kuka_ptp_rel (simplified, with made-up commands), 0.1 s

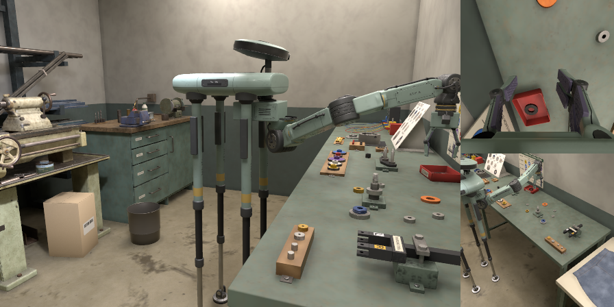R joints 41 115 -88 58 110 -104 -63, 834 -102 995, 0 0 -100, -99 13 0, 73. Torso joints 572. Base. Camera 560 -1507 1241, -36 91 -20, 93 36 0

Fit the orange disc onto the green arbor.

PTP_REL {A1 2.59, A2 -0.27, A3 0.72, A4 0.56, A5 -0.48, A6 0.08, A7 -7.91}
